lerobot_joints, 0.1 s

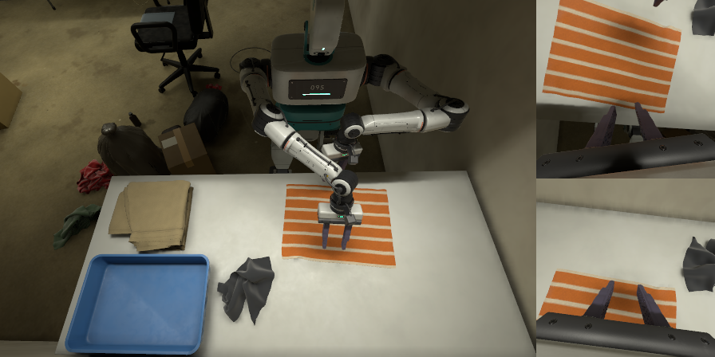R joints 105 -10 -116 48 98 -66 61, 654 50 930, 44 -2 -90, -4 -100 0, 52. L joints 102 31 -91 117 -86 83 -77, 395 57 940, 13 -12 -98, 28 -95 15, 43. Torso joints 309. Base. Camera 911 -115 1869, -48 -6 -88, -3 100 -5
{"right_j1.pos": 105.2, "right_j2.pos": -10.4, "right_j3.pos": -116.3, "right_j4.pos": 47.5, "right_j5.pos": 98.3, "right_j6.pos": -65.8, "right_j7.pos": 60.6, "right_grip.pos": 41, "left_j1.pos": 102.1, "left_j2.pos": 31.3, "left_j3.pos": -91.1, "left_j4.pos": 117.3, "left_j5.pos": -85.6, "left_j6.pos": 82.7, "left_j7.pos": -76.6, "left_grip.pos": 34, "t1.pos": 309.1, "forward.pos": 0.0, "left.pos": 0.0, "turn_left.pos": 0.0}

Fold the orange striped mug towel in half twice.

{"right_j1.pos": 105.0, "right_j2.pos": -11.8, "right_j3.pos": -116.1, "right_j4.pos": 46.1, "right_j5.pos": 97.8, "right_j6.pos": -65.8, "right_j7.pos": 60.9, "right_grip.pos": 41, "left_j1.pos": 103.1, "left_j2.pos": 31.6, "left_j3.pos": -91.5, "left_j4.pos": 118.0, "left_j5.pos": -86.3, "left_j6.pos": 84.9, "left_j7.pos": -83.1, "left_grip.pos": 36, "t1.pos": 309.1, "forward.pos": 0.0, "left.pos": 0.0, "turn_left.pos": 0.0}
